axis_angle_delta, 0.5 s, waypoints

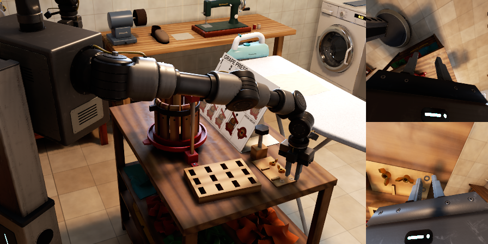R 556 -629 827, 0 0 -100, -14 -99 0, 25. L 451 311 1147, 0 0 -100, 96 29 0, 44. Base. Camera -596 -897 1681, 73 47 -50, 54 -84 1

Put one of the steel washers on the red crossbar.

right position: 0.0 0.0 -1.1; rotation: -0.22 0.97 0.05 0.4; gripper: 1.3
left position: 0.0 0.0 0.0; rotation: 0.04 1.00 0.04 0.1
